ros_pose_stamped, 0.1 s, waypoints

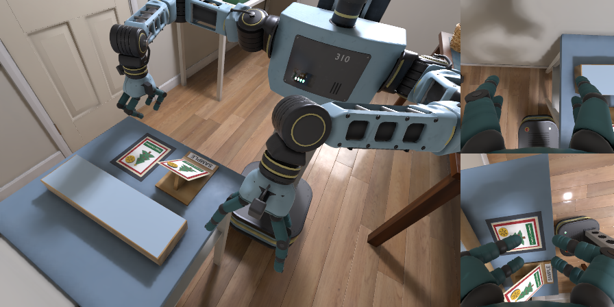R 370 -444 120, 1 -1 -100, -98 21 -1, 38, tips 19 -28 112, 19 27 111, -19 28 112, -19 -27 112. L 610 4 202, 45 -2 -89, -4 -100 0, 112, tips 19 66 131, 19 -66 131, -19 -66 131, -19 67 131. Base. Camera 784 18 605, -62 -24 -75, -45 89 9
right_pose: {position: {x: 0.3697, y: -0.4443, z: 0.1201}, orientation: {x: -0.630, y: 0.777, z: -0.005, w: 0.000}}
right_gripper: {position: 0.0384}
right_thumb: {thumb_x: 0.0186, thumb_y: -0.0276, thumb_z: 0.1119}
right_index: {index_x: 0.0186, index_y: 0.0270, index_z: 0.1115}
right_middle: {middle_x: -0.0186, middle_y: 0.0277, middle_z: 0.1120}
right_ring: {ring_x: -0.0186, ring_y: -0.0274, ring_z: 0.1117}
left_pose: {position: {x: 0.6105, y: 0.0043, z: 0.2021}, orientation: {x: 0.972, y: -0.018, z: 0.234, w: 0.006}}
left_gripper: {position: 0.1117}
left_thumb: {thumb_x: 0.0187, thumb_y: 0.0663, thumb_z: 0.1310}
left_index: {index_x: 0.0186, index_y: -0.0661, index_z: 0.1310}
left_middle: {middle_x: -0.0186, middle_y: -0.0661, middle_z: 0.1310}
left_ring: {ring_x: -0.0186, ring_y: 0.0665, ring_z: 0.1310}
base: {forward: 0.0000, left: 0.0000, turn_left: 0.000}

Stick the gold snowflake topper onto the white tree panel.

right_pose: {position: {x: 0.3613, y: -0.4470, z: 0.1292}, orientation: {x: -0.630, y: 0.777, z: 0.001, w: 0.001}}
right_gripper: {position: 0.0387}
right_thumb: {thumb_x: 0.0186, thumb_y: -0.0279, thumb_z: 0.1120}
right_index: {index_x: 0.0186, index_y: 0.0272, index_z: 0.1116}
right_middle: {middle_x: -0.0186, middle_y: 0.0278, middle_z: 0.1113}
right_ring: {ring_x: -0.0186, ring_y: -0.0277, ring_z: 0.1118}
left_pose: {position: {x: 0.6113, y: 0.0040, z: 0.2017}, orientation: {x: 0.973, y: -0.021, z: 0.229, w: 0.005}}
left_thumb: {thumb_x: 0.0187, thumb_y: 0.0670, thumb_z: 0.1309}
left_ring: {ring_x: -0.0186, ring_y: 0.0669, ring_z: 0.1311}
base: {forward: 0.0000, left: 0.0001, turn_left: 0.000}
